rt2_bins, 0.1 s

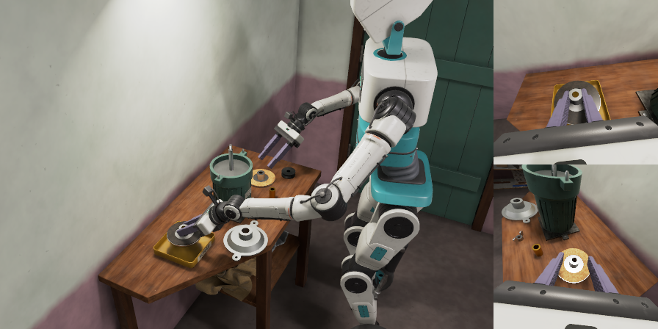R 475 -106 83, 56 50 -66, 67 -75 0, 60. L 679 350 89, 75 -18 -64, -24 -97 0, 29. Base. Camera 204 1543 1252, 17 -80 -58, -98 -20 -1

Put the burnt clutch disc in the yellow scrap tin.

0 128 128 128 128 128 128 136 128 128 126 128 127 129 255 128 128 128
